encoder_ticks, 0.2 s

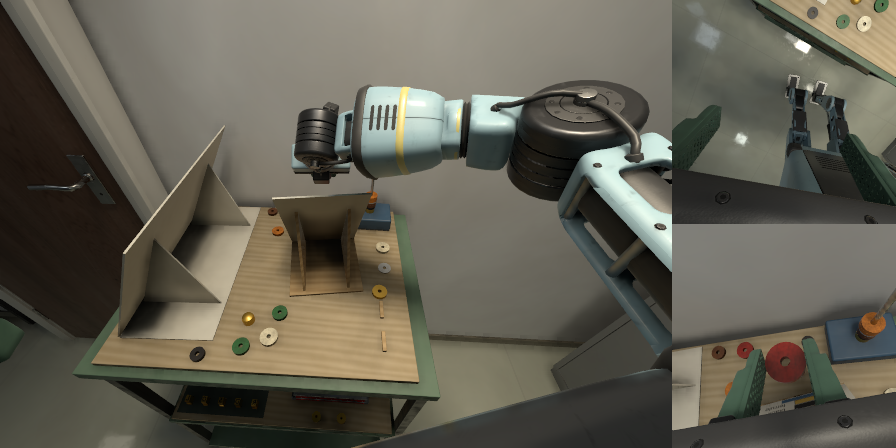R joints 116 15 -108 76 -121 67 84, 683 -102 217, 68 -14 -72, -20 -98 0, 35. L joints 151 59 -91 131 -47 102 -103, 260 240 388, 0 0 -100, 0 -100 0, 110. Torso joints 483. Base. Head -12 43. Camera 139 -17 561, 72 -15 -68, -21 -98 0
3369,2223,816,2917,669,2809,3002,35,3764,2723,1011,3544,1512,3207,872,110,483,0,0,2048,1913,2535

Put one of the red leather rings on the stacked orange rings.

3388,2338,808,3001,654,2747,2939,30,3764,2723,1012,3544,1513,3208,872,110,483,0,0,2048,1913,2535
